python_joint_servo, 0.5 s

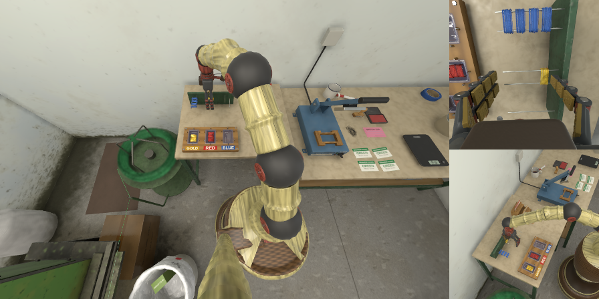R joints -17 34 19 66 0 61 -69, 717 206 911, 0 0 -100, 100 -8 0, 103. Torso joints 138. Base. Camera 40 187 1608, 43 -5 -90, -10 -99 0
arm.servo_j([-0.290, 0.594, 0.326, 1.156, 0.000, 1.057, -1.199])
arm.gripper.move(0.103)
torso.move(0.138)
base.move(0.000, 0.000, 0.000)

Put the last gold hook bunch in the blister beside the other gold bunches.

arm.servo_j([-0.295, 0.575, 0.353, 1.194, 0.002, 1.009, -1.187])
arm.gripper.move(0.062)
